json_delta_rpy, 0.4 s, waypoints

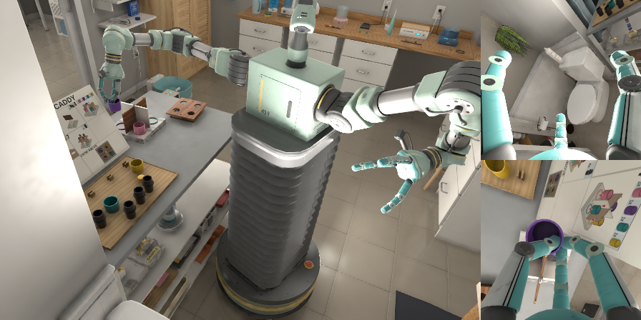R 368 -629 211, 33 8 -94, 12 -99 -4, 0, tips 0 -9 147, 6 4 146, -5 4 146. L 198 396 321, 85 -48 -21, -53 -80 -29, 142, tips 0 82 147, 71 -41 147, -71 -41 147. Base. Camera 939 545 897, -60 -50 -63, -66 75 5

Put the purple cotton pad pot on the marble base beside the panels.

{"right": {"position": {"x": -50.4, "y": -80.0, "z": -45.9}, "rotation": {"roll": 0.4, "pitch": 0.7, "yaw": 2.7}, "thumb": {"thumb_x": 0.0, "thumb_y": 9.9, "thumb_z": -5.0}, "index": {"index_x": -2.4, "index_y": -6.0, "index_z": -2.4}, "middle": {"middle_x": 3.2, "middle_y": -7.8, "middle_z": -3.3}}, "left": {"rotation": {"roll": 0.0, "pitch": -0.1, "yaw": 0.0}}}
